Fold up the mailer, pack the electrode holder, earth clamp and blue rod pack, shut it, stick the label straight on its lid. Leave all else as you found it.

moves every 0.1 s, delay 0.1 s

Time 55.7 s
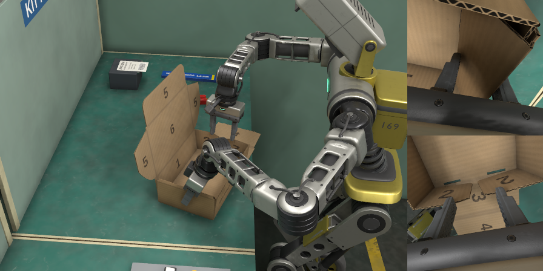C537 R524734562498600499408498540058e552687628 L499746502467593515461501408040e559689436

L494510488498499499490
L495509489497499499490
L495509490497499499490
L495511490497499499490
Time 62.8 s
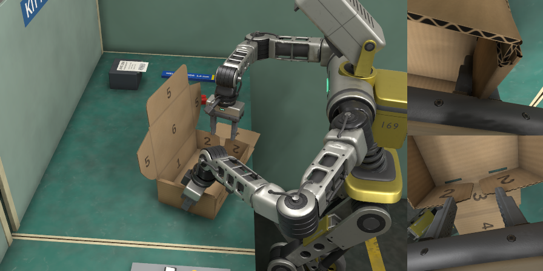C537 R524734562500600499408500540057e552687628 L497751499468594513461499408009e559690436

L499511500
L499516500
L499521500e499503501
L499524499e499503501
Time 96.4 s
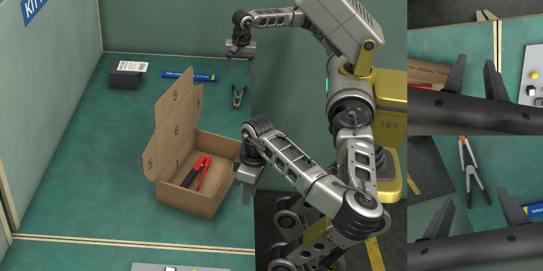C537 R541728650500600500401500513062e606681678 L538720477500600500462500408027e586676424

hold
hold
hold
R501525500
R503549500
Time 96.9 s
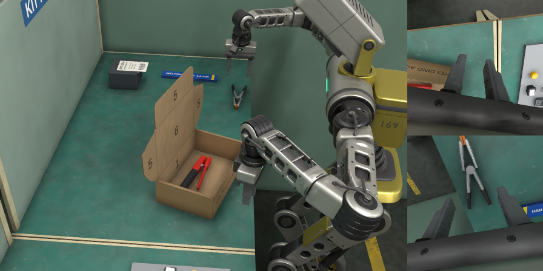C537 R541728650500600500401500513062e606681678 L538720477500600500461500408027e586676424

R503555500
R502548500e499509499
R501533500
R500517500500500500460
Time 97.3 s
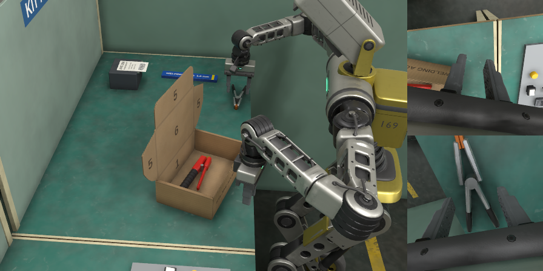C537 R542751650500600500401500513062e607686678 L538720477500600500462500408027e586677424

R500507500500500500460
R500502500500500500460
R500500500500500500469
hold
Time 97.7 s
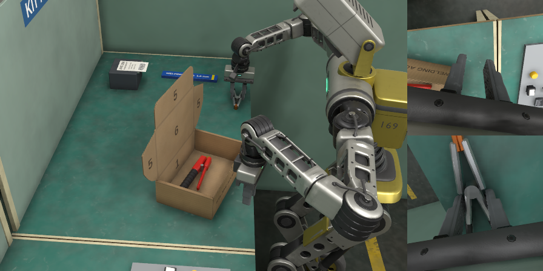C537 R542754650500600500401500513031e607687678 L538720477500600500462500408027e586677424

hold
R500472500
R499444499
R498434491
R497441479500501500500
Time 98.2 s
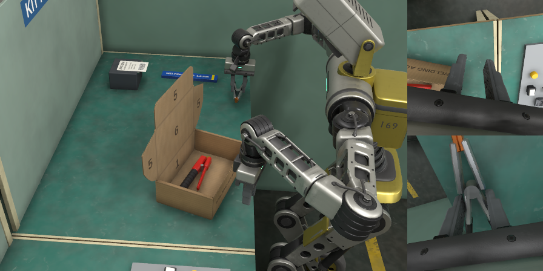C537 R541742650500600500401500513031e607684679 L538720477500600500461500408027e586677424

R494459460500502500500
R492478444500504500500e460492486
R491492436500505500500
R491498434500504500500
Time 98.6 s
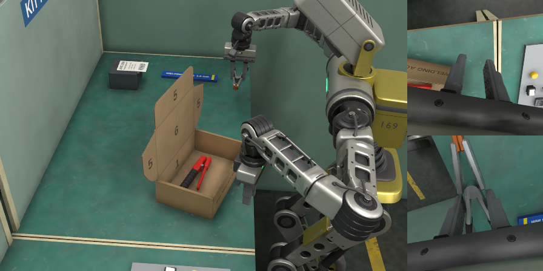C537 R539724633500600500401500516031e596680675 L538720477500600500462500408027e586677424

R491500434500504500500
R490500435499505500500
R490500435499505500500
R491500434500504500500
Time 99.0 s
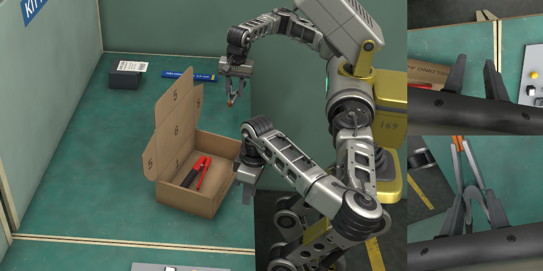C537 R534724604500600500403500523031e574680663 L538720477500600500462500408027e586677424

R491499434500504501500
R491499434499504501500
R491499434499504500500
R490499434500504500500
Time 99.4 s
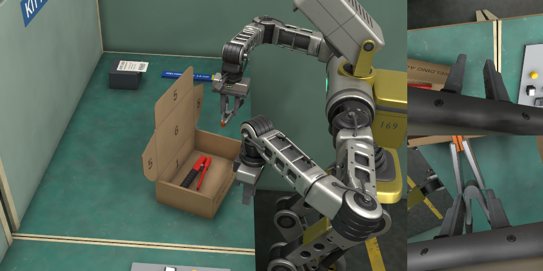C537 R529724575500600500404500529031e557679641 L538720477500600500462500408027e586677424

R490500434500505501500
R490500436499505501500
R491499442499504501500
R493499451499503501500
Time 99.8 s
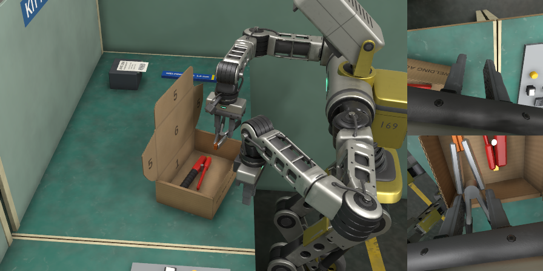C537 R524724547501600500407500536031e549678614 L538720477500600500462500408027e586677424

R496499471
R497499491500500500500
hold
hold
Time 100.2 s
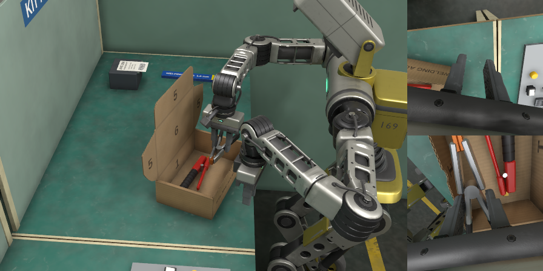C537 R522723533500600500408500538031e548677599 L538720477500600500461500408027e586677424

R500500501
hold
R500510501
R500528500
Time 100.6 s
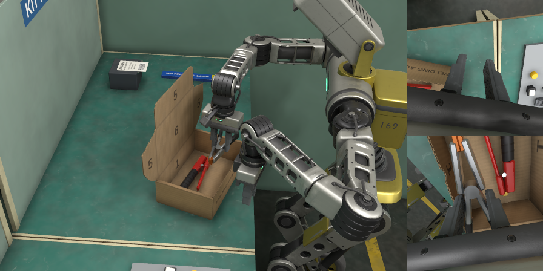C537 R521724533500600500408500538031e548677600 L538720477500600500462500408027e586677424

R500541500
R500545500
R500542500
R500537500
